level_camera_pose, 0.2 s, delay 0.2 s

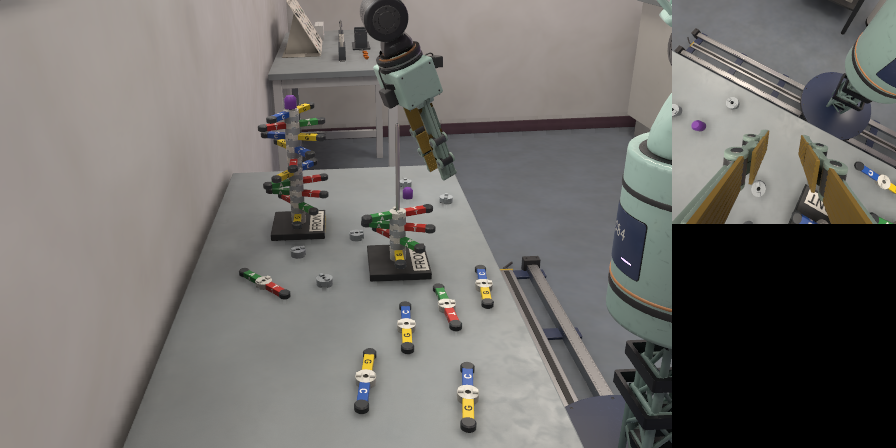R 200 483 1361, 35 93 12, 35 -1 -94, 50. Camera 645, -2 41 91, 100 4 0
R550621590535593512535499406050

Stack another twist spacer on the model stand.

R554633614535593513534500406050
